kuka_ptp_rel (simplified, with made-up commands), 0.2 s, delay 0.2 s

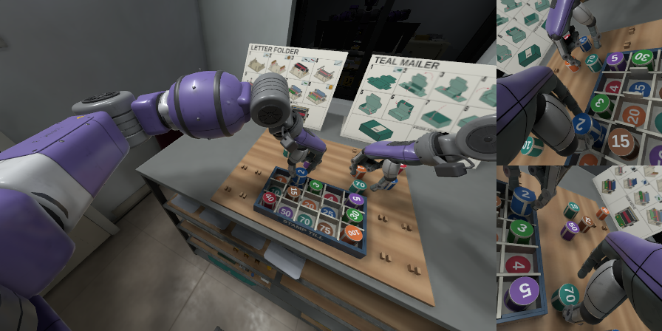R joints 126 46 -100 95 97 -46 -7, 574 -109 66, 0 0 -100, 59 81 0, 29, tips 15 16 124, 15 77 125, 7 44 74, -10 40 66. L joints 110 43 -77 114 70 -65 26, 510 45 81, -1 0 -100, -70 72 1, 17, tips 15 -24 124, 15 -68 125, 6 -45 63, -10 -42 56. Torso joints 367. Base. Camera 178 37 399, 64 32 -70, 45 -89 0

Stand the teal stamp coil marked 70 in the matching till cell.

R: PTP_REL {A1 -1.34, A2 -0.11, A3 -0.12, A4 -0.22, A5 -0.69, A6 1.00, A7 -0.46}
R: GRIP(21.5)
R: SET_thumb({thumb_x -0.1, thumb_y 3.7, thumb_z 0.0})
R: SET_index({index_x 0.0, index_y -4.5, index_z 0.0})
L: PTP_REL {A1 -1.49, A2 0.11, A3 -0.52, A4 -0.19, A5 -1.50, A6 1.13, A7 -0.15}
L: GRIP(1.5)
